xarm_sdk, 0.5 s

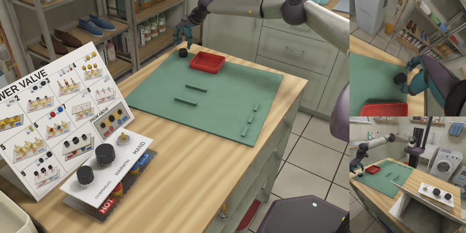R 848 -126 931, 0 0 -100, 99 -17 0, 51, tips 15 14 124, 23 80 125, 6 80 125, -10 40 66, -21 39 59. Base. Camera 120 941 1577, 45 -62 -64, -81 -59 0
arm.set_servo_cartesian([848.2, -126.4, 930.8, -179.9, -0.3, 80.2])
arm.set_gripper_position(450)
arm.move_thumb(15.3, 13.9, 124.3)
arm.move_index(23.4, 79.8, 125.3)
arm.move_middle(6.4, 79.7, 125.3)
arm.move_ring(-9.9, 40.0, 66.4)
arm.move_little(-21.1, 39.3, 59.3)
base.move(0.0, 0.0, 0.0)

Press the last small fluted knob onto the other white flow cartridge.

arm.set_servo_cartesian([847.3, -124.9, 911.9, -180.2, 0.1, 80.2])
arm.set_gripper_position(453)
arm.move_thumb(15.4, 14.1, 124.3)
arm.move_index(23.5, 79.0, 125.3)
arm.move_middle(6.4, 79.5, 125.3)
arm.move_ring(-10.7, 40.1, 66.0)
arm.move_little(-20.8, 39.4, 59.3)
base.move(0.0, 0.2, 0.0)
